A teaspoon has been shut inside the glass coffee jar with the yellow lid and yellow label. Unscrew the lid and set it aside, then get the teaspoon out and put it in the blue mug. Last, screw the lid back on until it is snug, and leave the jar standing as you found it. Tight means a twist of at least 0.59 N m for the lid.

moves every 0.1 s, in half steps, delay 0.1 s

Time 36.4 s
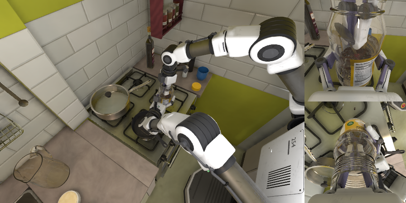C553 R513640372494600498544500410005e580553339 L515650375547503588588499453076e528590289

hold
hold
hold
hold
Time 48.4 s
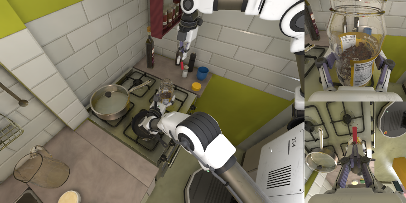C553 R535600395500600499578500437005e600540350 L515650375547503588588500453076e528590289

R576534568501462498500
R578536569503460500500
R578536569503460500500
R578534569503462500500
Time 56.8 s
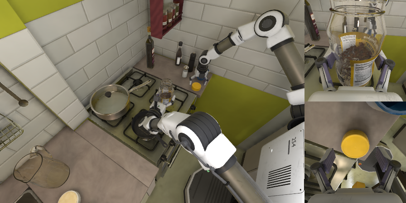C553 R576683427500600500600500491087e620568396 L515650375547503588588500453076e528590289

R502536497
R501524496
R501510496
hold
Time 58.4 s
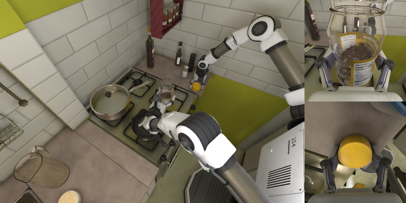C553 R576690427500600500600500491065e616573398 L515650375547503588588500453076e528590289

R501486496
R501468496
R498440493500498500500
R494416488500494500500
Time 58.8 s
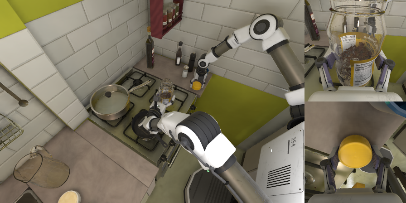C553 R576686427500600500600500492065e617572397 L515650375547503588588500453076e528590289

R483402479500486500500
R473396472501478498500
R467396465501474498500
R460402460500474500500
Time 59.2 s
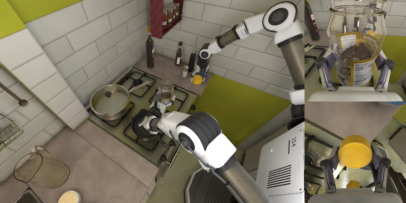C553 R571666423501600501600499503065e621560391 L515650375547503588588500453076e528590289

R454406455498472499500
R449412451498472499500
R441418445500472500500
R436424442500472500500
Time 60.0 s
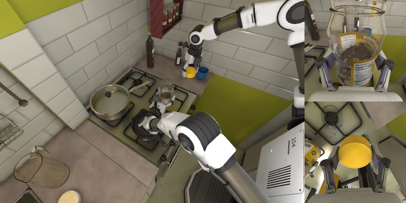C553 R548633402502600502591497541065e607542363 L515650375547503588588500453076e528590289

R434430437498472499500
R433430436498472499500
R431438435500472500500
R428446433499472502500
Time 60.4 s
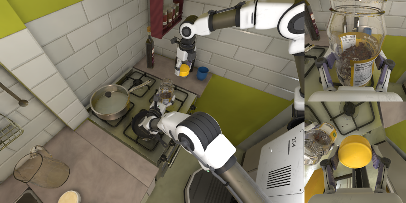C553 R534618390503600503581496558065e598541349 L515650375547503588588500453076e528590289

R423464429497472500500
R422484428498474499500
R435506440498478499500
R452522454499484502500
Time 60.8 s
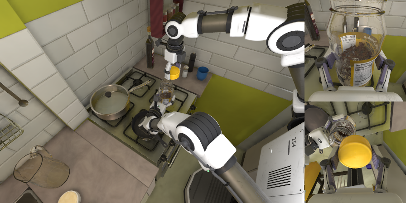C553 R519612376503600503569495572065e588545339 L515650375547503588588500453076e528590289

R475528473499492502500
R491526488499496502500
R501516496
hold
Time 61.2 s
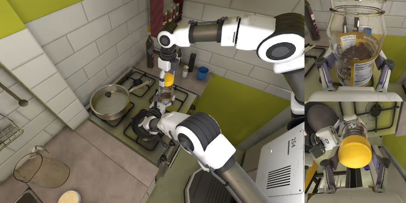C553 R513618372503600503564496576065e583549336 L515650375547503588588500453076e528590289

R502500497
hold
hold
hold
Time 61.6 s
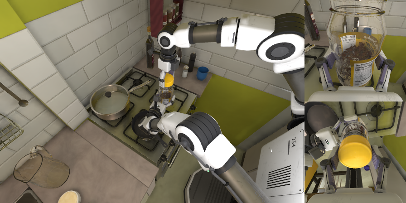C553 R513618372503600502564496576065e583550336 L515650375547503588588500453076e528590289

hold
R504500498
hold
hold
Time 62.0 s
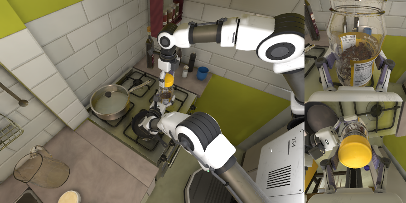C553 R514619372503600502564496576065e583550336 L515650375547503588588500453076e528590289

hold
R502502497
R502508497
R502510497
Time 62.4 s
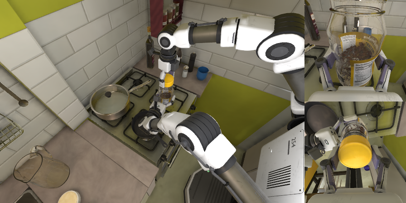C553 R514619372503600502564496576065e583550336 L515650375547503588588500453076e528590289

R501510498
hold
hold
hold
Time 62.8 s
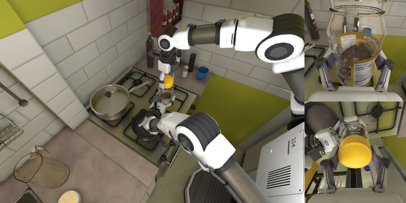C553 R513621372502600502564497576065e582550336 L515650375547503588588499453076e528590289

R504498495
R502494497
R501494496501500498500
R501494496
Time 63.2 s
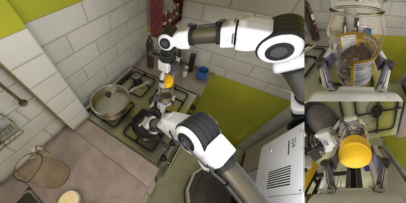C553 R513620372503600502564496576065e582550336 L515650375547503588588500453076e528590289

R501498496
R502502497
R502506497
R502506497
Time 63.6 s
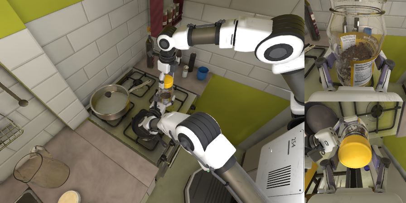C553 R513620372503600503564496576065e582550336 L515650375547503588588500453076e528590289

hold
hold
hold
R504502498
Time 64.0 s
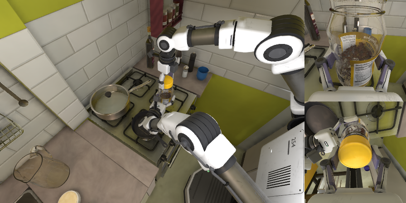C553 R513621372503600503564496576065e582550336 L515650375547503588588500453076e528590289

R504508498
R504512498
R502514497
R502512497
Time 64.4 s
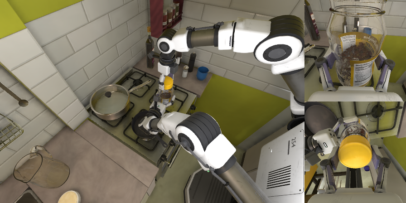C553 R513623372503600503564496576065e582551336 L515650375547503588588500453076e528590289

R502510497502504501500
R502504497502524501500
R502500497502550501500
R501500498503578502500
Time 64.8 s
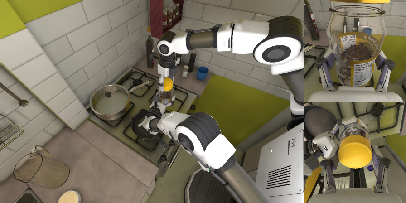C553 R513625372503600503573496568065e581551336 L515650375547503588588500453076e528590289

R502500497503598502500
R504500498505608504500
R504500498505610504500
R502500497503610502500
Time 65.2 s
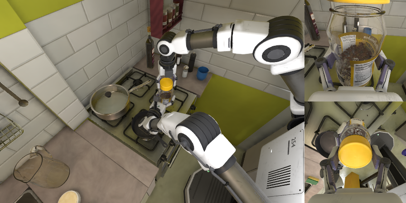C553 R513625372502600503600497505065e581551336 L515650375547503588588500453076e528590289

R502500497503612502500
R502500497503610502500
R504500498503610502500
R504500498503610502500
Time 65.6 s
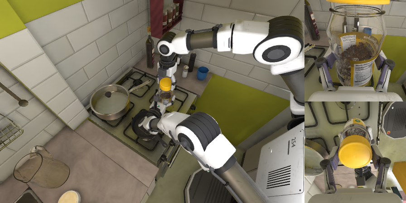C553 R513625372502600503573500432065e581551336 L515650375547503588588500453076e528590289

R504500498503610502500
R502500497503610502500
R502500497503612502500
R502500497503612502500
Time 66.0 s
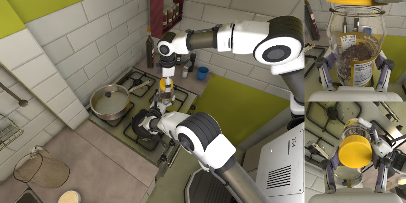C553 R513626372502600504502504400065e581551336 L515650375547503588588500453076e528590289

R504500495503610502500
R505500496502610504500
R505500496502610504500
R502498497500610503500
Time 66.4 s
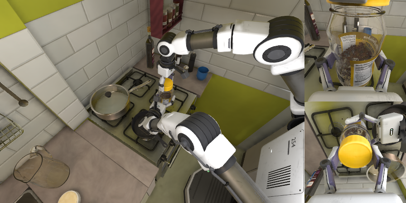C553 R513626372502600504430504429065e581551335 L515650375547503588588500453076e528590289

R502500497500610503500
R502500497502610504500
R502500497502612504500
R504500495502612504500
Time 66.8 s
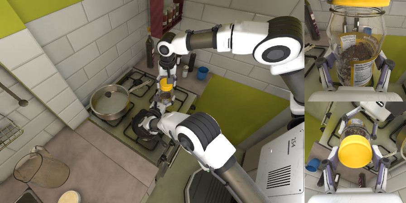C553 R513626372503600504400503500065e581551336 L515650375547503588588500453076e528590289

R502500497502608504500
R502498497502590504500
R502498497500568503500
R502500497502538501500
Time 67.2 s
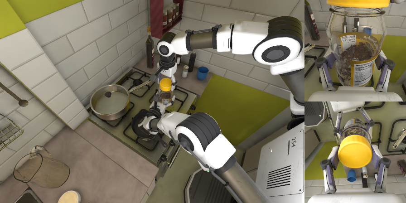C553 R513626372503600503424500565065e581551336 L515650375547503588588500453076e528590289

R502500497500518500500
hold
hold
R502498497
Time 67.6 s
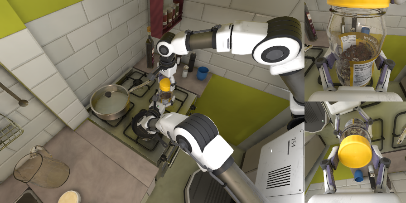C553 R513626372503600503429500571065e581551336 L515650375551503586586499449076e527591289

R502498497502508501519
hold
hold
hold
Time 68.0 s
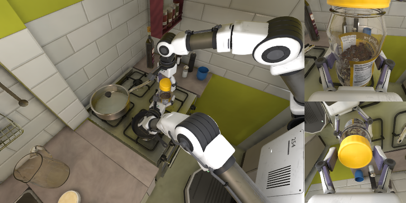C553 R513626372503600504431499572085e581551335 L515650375547503588588500453076e528590289

hold
hold
hold
hold
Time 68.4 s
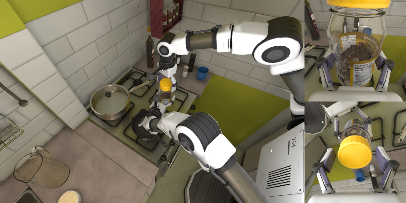C553 R513626372503600504432499573084e581551335 L515650375547503588588500453076e528590289

R502498497500508500500
R502498497500524500500
R502498497500544503500
R504498498502562504500
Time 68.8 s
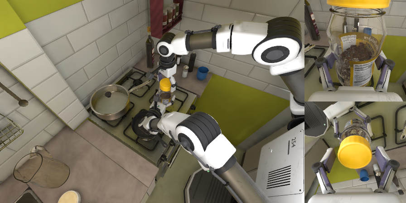C553 R513626372503600503441499581084e581552336 L515650375547503588588500453076e528590289

R504496498503564502500
R502496497502554501500
R501498496501538506500
R501500498499520517500
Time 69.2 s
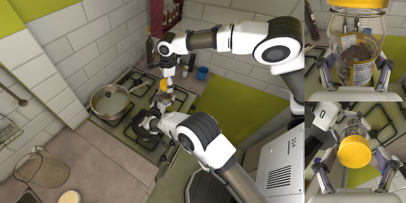C553 R513626372503600503479498598084e581551336 L515650375547503588588500453076e528590289

R501500498501508528500
R502496497501506536500
R501496496501508538500
R500498497501508538500
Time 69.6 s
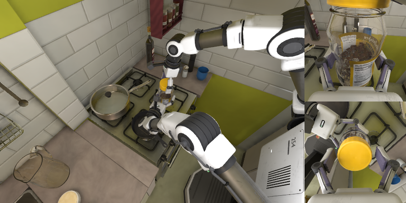C553 R513626372482598503487494599084e586546333 L515650375547503588588500453076e528590289

R497500498498506539500
R497498498498506539500
R500498497498506539500
R501496496497506538500
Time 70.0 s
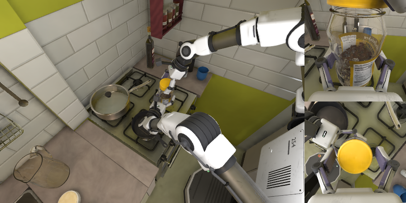C553 R512627372456590504495493600084e594539332 L515650375547503588588500453076e528590289

R500496497497506538500
R500498497495506539500
R500498497495506536500
R501498498496504532500
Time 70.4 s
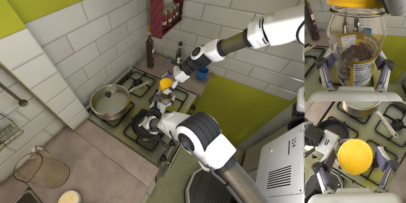C553 R512627372434575504501495600084e598537333 L515650375547503588588500453076e528590289

R501496498499502524500
R501496498500502513500
R500496497
hold
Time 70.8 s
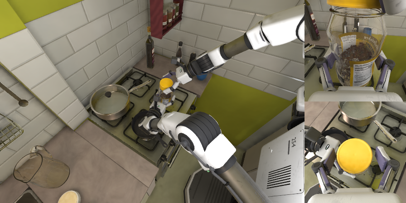C553 R512627372424565504503497600084e599536335 L515650375547503588588500453076e528590289

R501498496500500500460
R502498497500500500460
R502498497500500500460
R502498497500500500460
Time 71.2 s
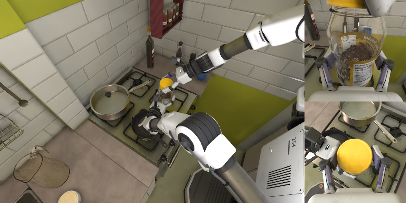C553 R511627372424565504503497600066e599536335 L515650375547503588588500453076e528590289

R501498496500500500490
R500498497500500500490
R500498497502500501490
R502498497
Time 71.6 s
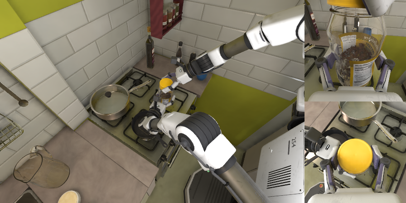C553 R511626372424565504503497600065e599536335 L515650375547503588588499453076e528590289

hold
R502498497500500500500
hold
hold
